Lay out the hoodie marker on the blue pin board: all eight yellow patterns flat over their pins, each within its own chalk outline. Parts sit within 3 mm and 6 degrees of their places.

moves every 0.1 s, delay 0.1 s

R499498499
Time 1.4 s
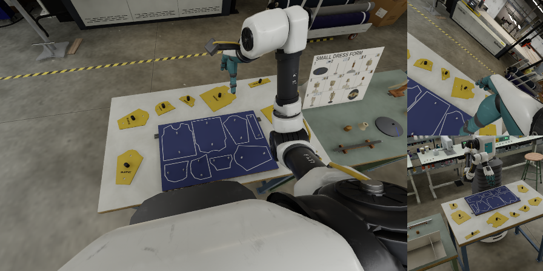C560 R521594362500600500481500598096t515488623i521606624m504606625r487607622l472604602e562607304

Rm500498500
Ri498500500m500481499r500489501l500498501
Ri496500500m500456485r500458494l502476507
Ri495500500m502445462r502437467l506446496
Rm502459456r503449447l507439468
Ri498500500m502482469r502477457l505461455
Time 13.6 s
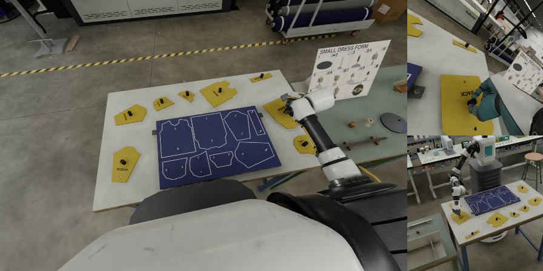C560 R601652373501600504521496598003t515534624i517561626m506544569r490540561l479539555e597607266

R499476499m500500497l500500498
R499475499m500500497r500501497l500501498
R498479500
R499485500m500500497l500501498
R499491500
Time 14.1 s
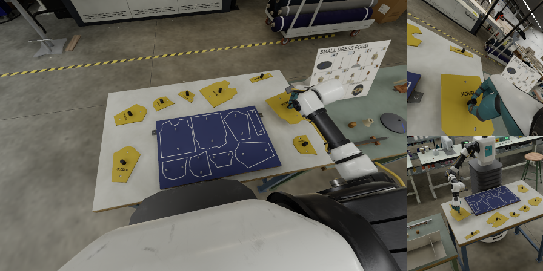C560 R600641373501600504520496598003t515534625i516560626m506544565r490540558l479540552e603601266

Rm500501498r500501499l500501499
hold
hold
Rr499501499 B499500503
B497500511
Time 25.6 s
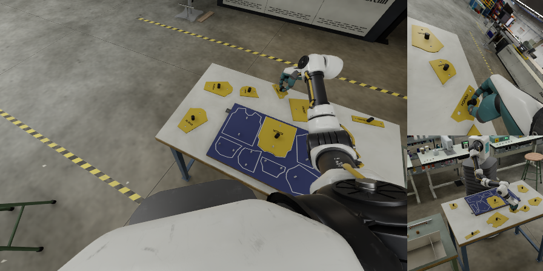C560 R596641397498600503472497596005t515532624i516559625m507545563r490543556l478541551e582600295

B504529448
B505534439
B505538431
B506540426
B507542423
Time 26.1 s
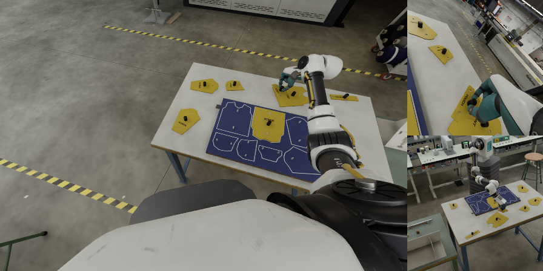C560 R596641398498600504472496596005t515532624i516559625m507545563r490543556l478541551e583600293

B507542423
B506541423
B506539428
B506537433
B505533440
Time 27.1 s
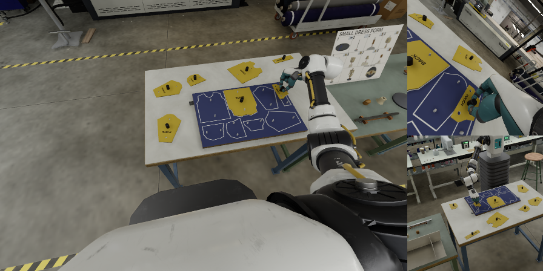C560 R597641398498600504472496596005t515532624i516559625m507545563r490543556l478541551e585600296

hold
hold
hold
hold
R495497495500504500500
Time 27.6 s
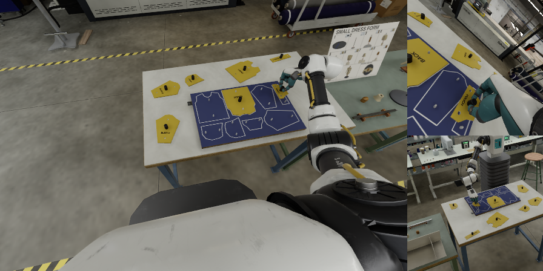C560 R596641397498600504472496596005t515532624i516559625m507545563r490543556l478541551e584600296

R492497490500509500500
R485498482500517499500t502509497i501492497l500501500
R479498475500524499500t502508498
R475498471500528500500
R474498471500529501500t501508498i501493498
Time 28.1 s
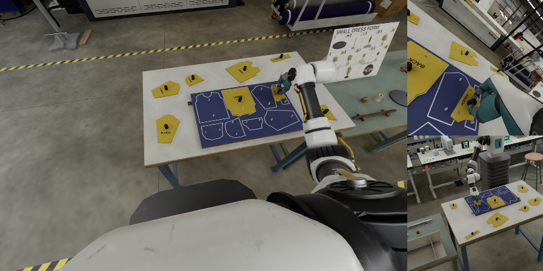C560 R589641389500600504500496600005t516532624i516559625m507545563r490543556l478542551e583611283

R474498471500530500500
R474499471499531500500
R474499471499530500500t500508498
R474499472499529500500
R474500471498530500500
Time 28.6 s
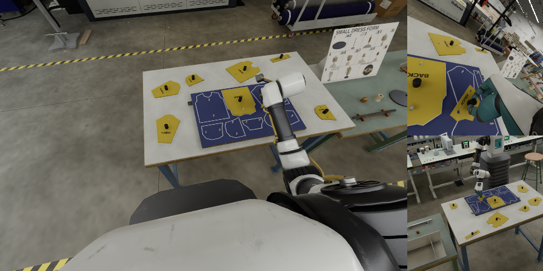C560 R576640374502600504553496585005t516532624i516559625m507545563r490543556l478542551e564623276

R474500471498530500500
R474499471499530500500
R474499472499530500500
R476500475499527500500
R479501479499523500500
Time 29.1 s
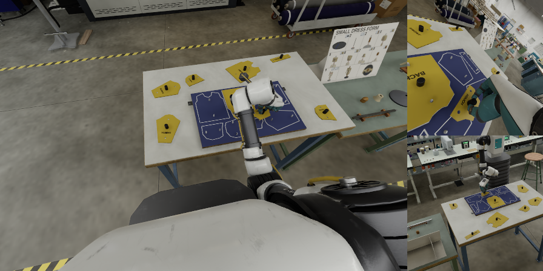C560 R564640359503600502590496544005t516532624i516559625m507545563r490543556l478542551e540627274

R486506486499514501500
R493510493499506501500
R498510497499502500500
R499506500
R498503500
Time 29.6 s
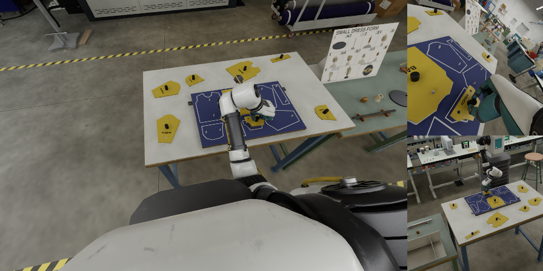C560 R559645354503600501596497527005t516532624i516559625m507545563r490543556l478542551e535627273

R498501500
R499500499
hold
hold
hold
R499499500500499500500
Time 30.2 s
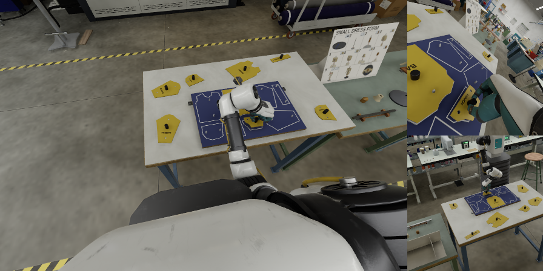C560 R559646354503600501596497528005t516532624i516559625m507545563r490543556l478542551e535628273

R499501500500496500500
R500503499499496500500
R500504499
R500504499
R499504499
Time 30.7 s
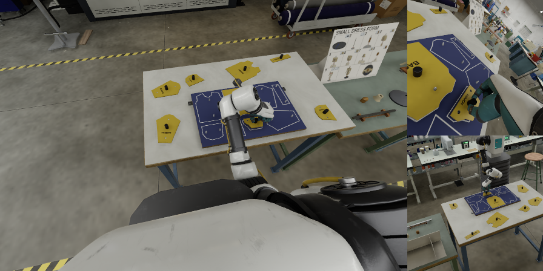C560 R559648354503600500595498531005t516532624i516559625m507545563r490543556l478542551e536628271

R499504499
R499504500
R499504500
R499503499
R499502499t499507498
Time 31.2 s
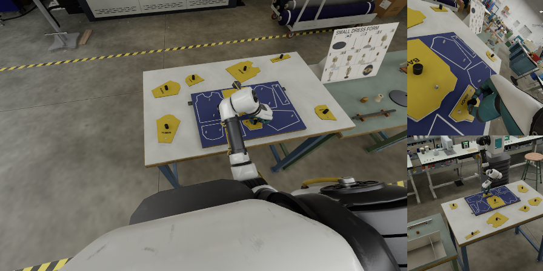C560 R559651354503600500595498531005t516532624i516559625m507545563r490543556l478542551e536628270

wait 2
Rt500505499i501494498
R499499499t500502500i500498500
R499498499t500499500i500501500
R499497499t500497500i499503500
R499496500t500495500i499505500
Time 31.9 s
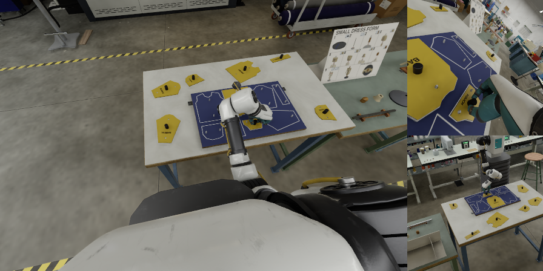C560 R559651354503600500595498531007t515531624i516561626m507545563r490543556l478542551e536628270

R499494500t500493500i500508500m500498503r500500503l501498503
R499491499t500496500i500506500m500497505r500499504l500499503
R503487500501499499500m500499507r500498507l500499504
R519485504501495499500m499500506r500499504l500499502
R538485507500490500500m499502504r500501503l501498504
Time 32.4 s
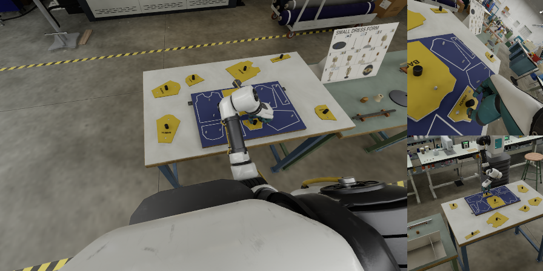C560 R560648355503600500595497532015t515525624i515568626m507542568r490541560l478541554e536628271

R553490510500487500500m500501503r500500502
R560495512500485500500r500500502l501499503
R561497512500484500500m500500502
R559497512501485500500r500499501l500500501
R558497511501485500500r500499501
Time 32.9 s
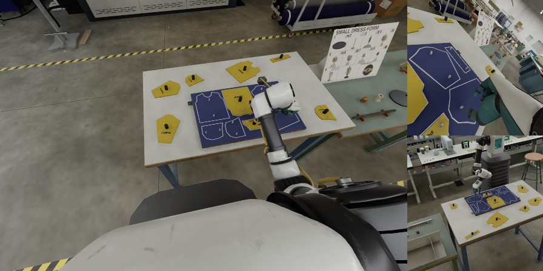C560 R590644361503600501583497556016t515525624i515569626m506543573r490541565l479539559e578620269

R560497512501485500500m500500501
R560498512501485500500r500500501
R561498512501484500500
R560498512501485500500
R561498513501485499500
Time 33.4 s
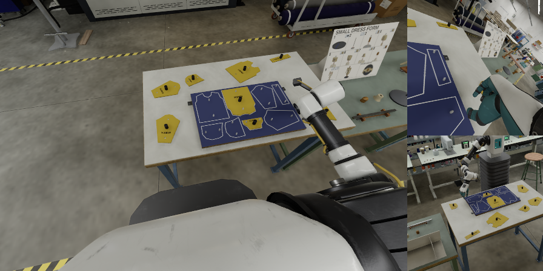C560 R622644367502600502564497577016t515525624i515569626m506543574r490540566l478539559e607596266

R559499513501485499500
R555500511501486500500
R539505507501491500500
R519510503501495499500
R504510501
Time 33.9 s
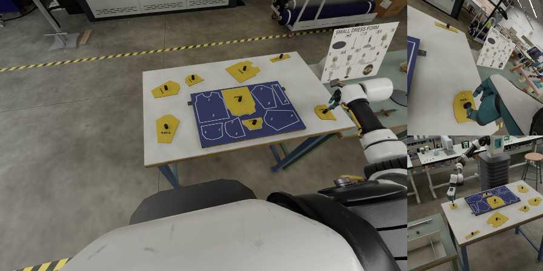C560 R649645373501600503545497589016t515525624i515569626m506543574r490540566l478539559e607591274

R500504500
hold
hold
hold
R498502497
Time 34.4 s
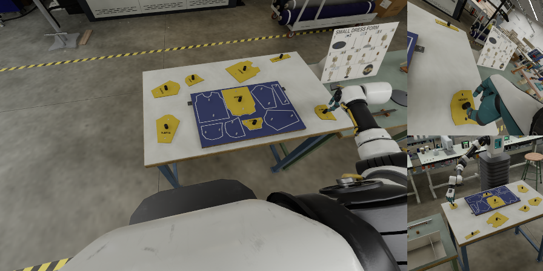C560 R650647373502600503544496590016t515525624i515569626m506543574r490540566l478539559e606592275

R497505496i500499500
R497510497t500504499i500495499m500500499r500500499
R498513499t500504500i500495500m500501500r500499500
R498512499500500501500i500495500m500501500r500499500
R499507499t500502501i500496501m500500501r500500501
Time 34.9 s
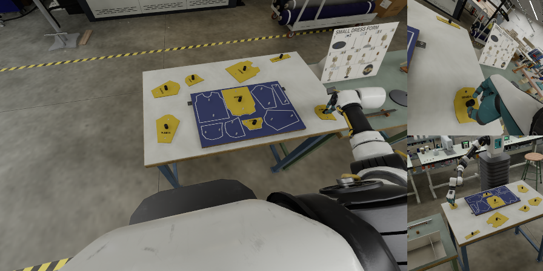C560 R649653373501600503544496590011t515528624i515564625m506544574r490540566l478539559e604595276

R499502499t500503500i500495500
Rt500504500i501494500
Rt500504500i501493500
Rt500501500i500498499
Rt500505498i500494497m500500499r500500498
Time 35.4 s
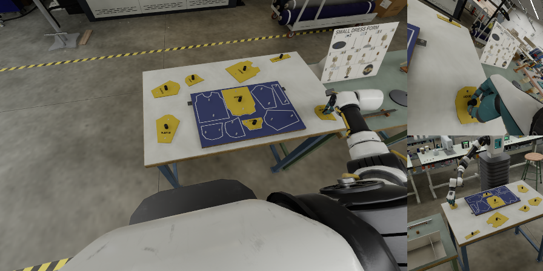C560 R649654373501600503544496590006t515530625i516559627m506544575r490540567l478539559e603595277

R499497499t501510497i502491496m500500497r500500497l501501498
R499495499t501512496i502489496r500500497
R499491499t501511497m500500497r500500497l501501497
R498485499m500500497r500500497
R498479498m500500497r500500497l500500498
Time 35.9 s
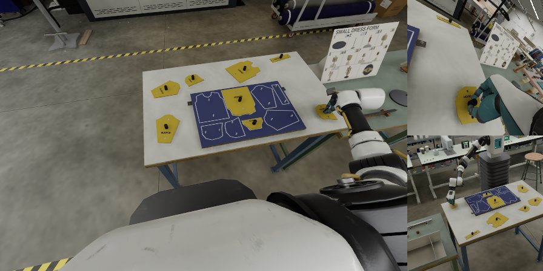C560 R649652373501600503544496590005t515532624i516558625m506544571r490540562l479540556e605594275

R499475498m500500497r500500497l500500498
R499476499
R499480499m500500497r500501497l500501498
R499485499
Rm500500497r500501498l500501498
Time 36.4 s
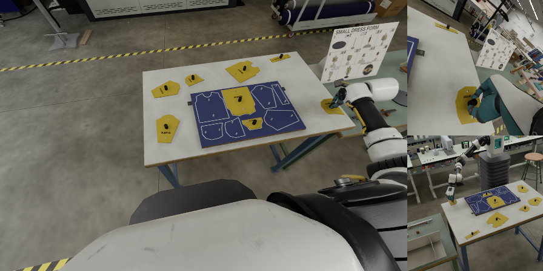C560 R649642372501600503544496590005t515531624i516558625m507544566r490541558l479541553e610588273

R498496499
R498498499m500500497r500501498l500501498
hold
hold
Rm500501499r499502499
B500499501
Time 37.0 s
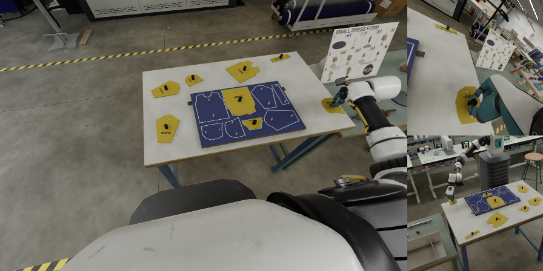C560 R649641373501600503544496590005t515531624i516558625m507544563r490542556l478542551e610588273

B498497506
B495494513
B493491519
B491488525
B489485532
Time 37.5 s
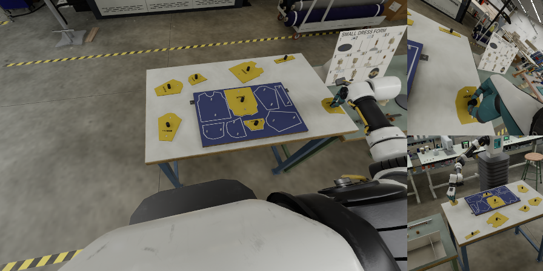C560 R650641372501600503544496590005t515531624i516558625m507545562r490543556l478542551e610588273

B486483538
B485480544
B483477549
Rt502511497 B482474554
B480472558
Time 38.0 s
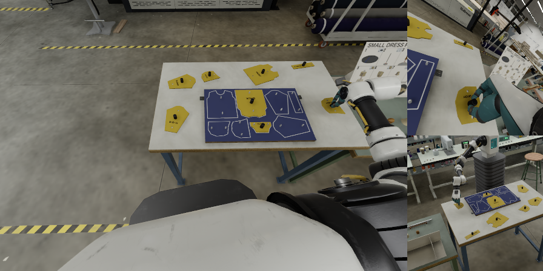C560 R650641373501600503544496590005t515532624i516558625m507545562r490543556l478542551e610588273

B479471562
B477469566
B477467569
B476466571
B476466572
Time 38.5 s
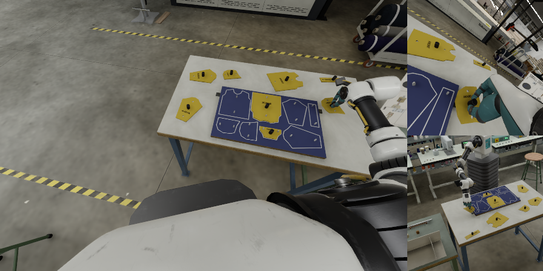C560 R650641373501600503544496590005t516532624i516558625m507545562r490543556l478542551e610588273

B476465573
B475464574
B475465574
B476465573
B476465572
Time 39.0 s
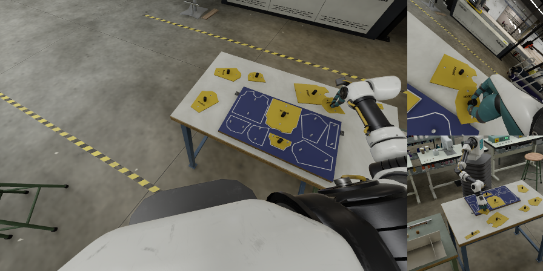C560 R649641373501600503544496590005t516532624i516558625m507545562r490543556l478542551e610588273

B477467570
B477468568
B478470564
B479471561
B481474556
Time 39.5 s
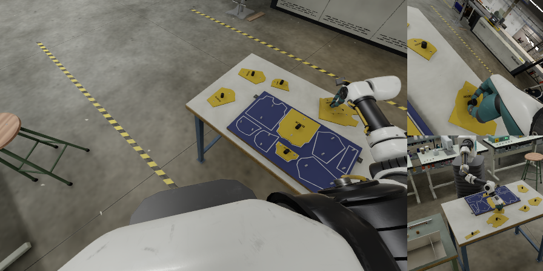C560 R649641373501600503544496590005t516532624i516558625m507545562r490543556l478542551e610588273

B483476551
B484478547
B485480542
B487483536
B490486530
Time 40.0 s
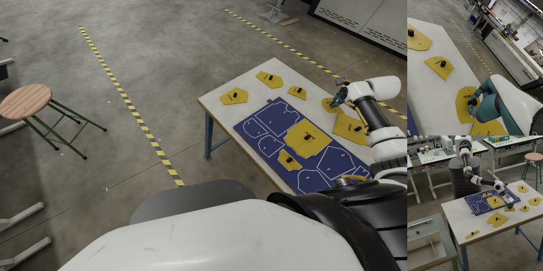C560 R649641373501600503544496590005t516532624i516558625m507545562r490543556l478542551e609588273

B492489523
B494492517
B496496510
hold
hold
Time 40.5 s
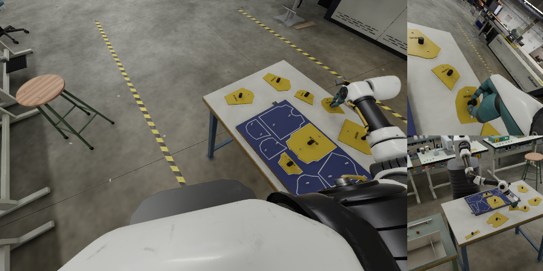C560 R649641373501600503544496590005t516532624i516558625m507545562r490543556l478542551e609588273

hold
hold
R498499499
R491498498500499500500t502510497i501491497
R481498497
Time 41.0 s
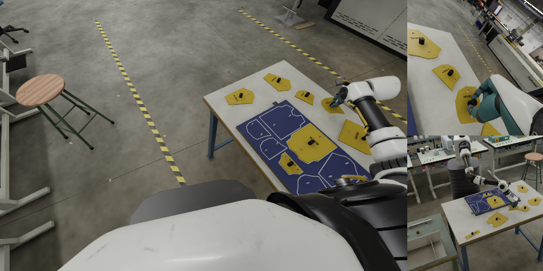C560 R648641372501600503544497590005t516532624i516558625m507545562r490543556l478542551e610588272

R464497494500498500500t502509498i501492498
R449497492500496500500t501509498
R440497490500495500500
R438498489500495500500t500508498
R437498489500494500500
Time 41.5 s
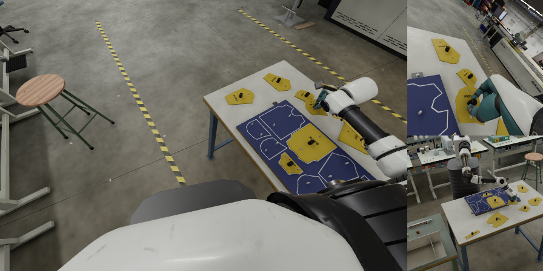C560 R622641369502600504537496593005t517532624i516559626m507545562r490543556l478542551e614586263

R437499488499494500500
R438499487499494500500
R439499485500494500500
R440499483500493500500
R440498481499492500500
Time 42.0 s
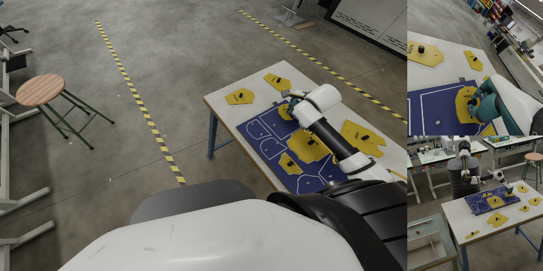C560 R590641361502600504527496596005t516532624i516559626m507545562r490543556l478542551e604602258

R441498477499491500500
R445499474500491500500
R452500472500491500500
R461502474499492500500
R477507483499495500500
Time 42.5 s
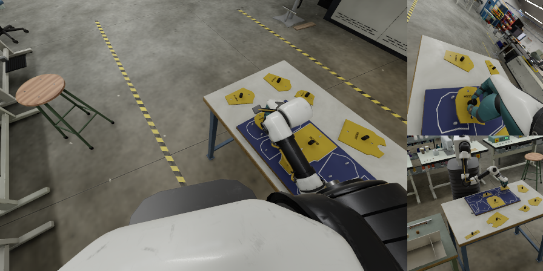C560 R563641348502600504511496599005t516532624i516559626m507545562r490543556l478542551e580622250

R490511492
R498510498
R499507500
R499503501
R498501500
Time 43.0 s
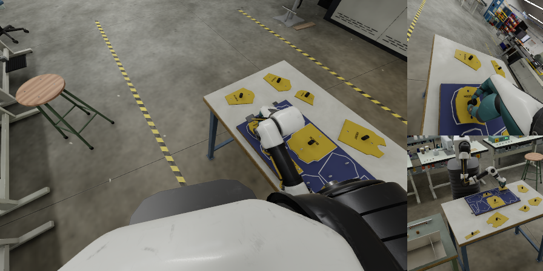C560 R561646346502600503510497599005t516532624i516559626m507545562r490543556l478542551e575624247

R498500500
hold
hold
Rt499507498
hold
hold
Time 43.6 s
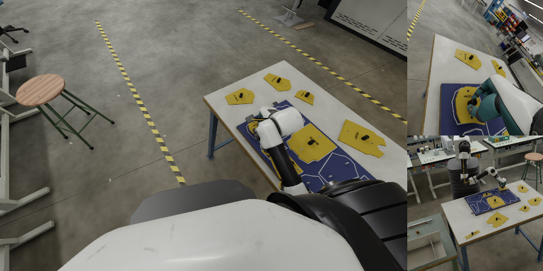C560 R561646346502600503510497599005t516532624i516559626m507545562r490543556l478542551e575625247

R499499500501499500500
R499499501501497500500
R499500501502496500500
R499500501502495500500
R499501500
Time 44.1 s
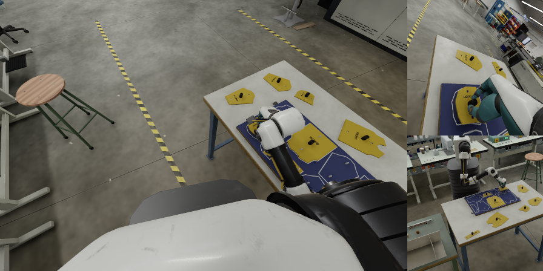C560 R561647346501600505505495600005t515532624i516559626m507545562r490543556l478542551e579623245

R499503500501498500500
R499504500
R499504500
R499505500
R499507500
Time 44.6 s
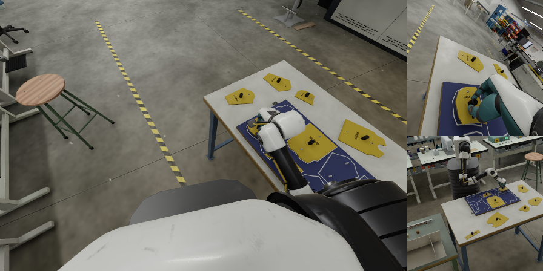C560 R561648347501600507502493600005t515532624i516559626m507545562r490543556l478542551e579623244

R499507500
R499498500
R500497500
R500498500
hold
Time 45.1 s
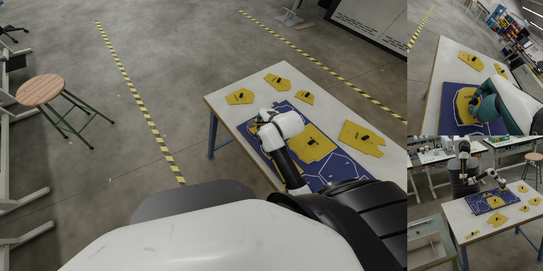C560 R561649347501600507502493600005t515533624i516559626m507545562r490543556l478542551e579623244

hold
hold
R500494499502500502500
R500490498504501505500
R500492497505504506500t502507498
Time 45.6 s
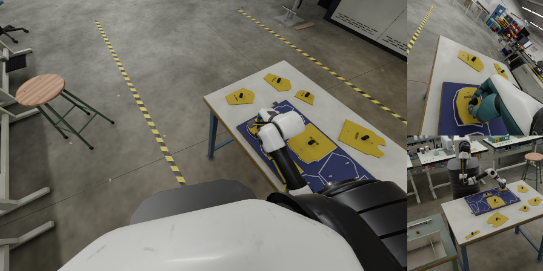C560 R561648347499600508503492600005t515532624i516559626m507545562r490543556l478542551e583620243

R499495497505507505500
R498498498503506503500
hold
hold
hold
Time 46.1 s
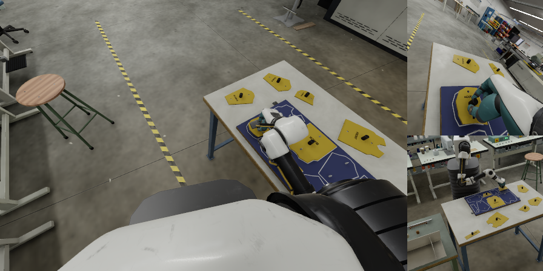C560 R561646346494599514511487598005t516532624i516559626m507545562r490543556l478542551e583620240

hold
hold
hold
R498499501
hold
hold
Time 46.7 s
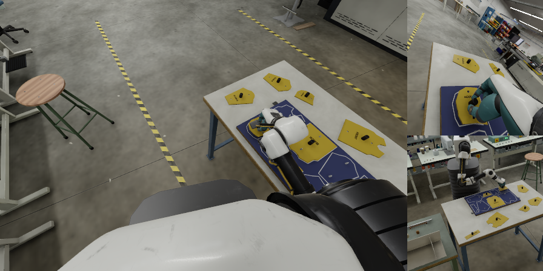C560 R561646346494599514511487599005t516532624i516559626m507545562r490543556l478542551e583620240

hold
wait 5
R499499501499499500500
R499501501498496499500
R499502502498496498500
R499503501
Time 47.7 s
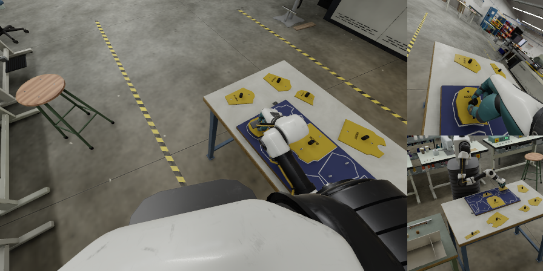C560 R561647346495599512507489599005t516532624i516559626m507545562r490543556l478542551e584620241

R498504501500499500500
R498504500
R498504500
R499504500
R499504500
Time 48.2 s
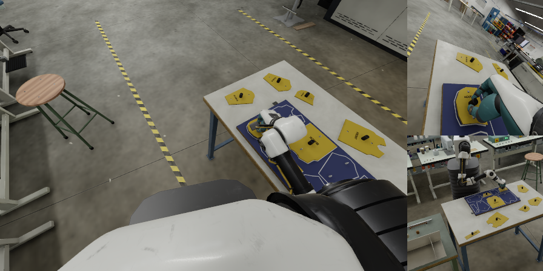C560 R561650346494599512506489599005t516532624i516559626m507545562r490543556l478542551e582621240

R499504500
R499503500
hold
R499500500
hold
Rt500507498
Rt500504499i501495498
R499499501t500501500i500499500
R499498501t500498500i500502500
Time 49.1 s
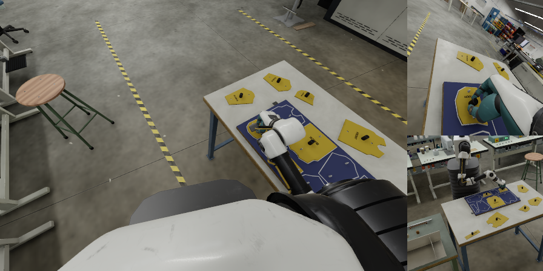C560 R561652346494599512506489599006t516532624i516559626m507545562r490543556l478542551e582621240

Rt500496500i499504500
R498497500t500492500i499510499m500500502r500499502l500499501
R498495500m500499505r500498504l500498504
R498493500t500498500i500505500m500497506r501496505l501497504
R499491500m500499506r500499506l501499505
